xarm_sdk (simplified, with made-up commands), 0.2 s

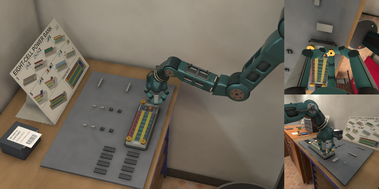R 537 -36 61, -1 1 -100, -96 29 1, 16, tips 0 -17 152, 13 7 152, -15 8 152. Base. Camera 210 1156 1267, 23 -69 -68, -95 -31 0
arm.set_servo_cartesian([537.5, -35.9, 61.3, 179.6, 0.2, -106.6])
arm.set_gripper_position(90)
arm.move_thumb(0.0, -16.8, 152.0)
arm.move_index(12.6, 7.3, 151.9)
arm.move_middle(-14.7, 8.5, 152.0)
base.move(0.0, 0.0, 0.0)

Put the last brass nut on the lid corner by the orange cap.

arm.set_servo_cartesian([537.5, -35.9, 58.7, 179.8, 0.0, -111.1])
arm.set_gripper_position(4)
arm.move_thumb(0.0, -5.2, 146.3)
arm.move_index(2.6, -4.7, 144.9)
arm.move_middle(-6.4, 0.3, 147.0)
base.move(0.1, 0.0, 0.0)
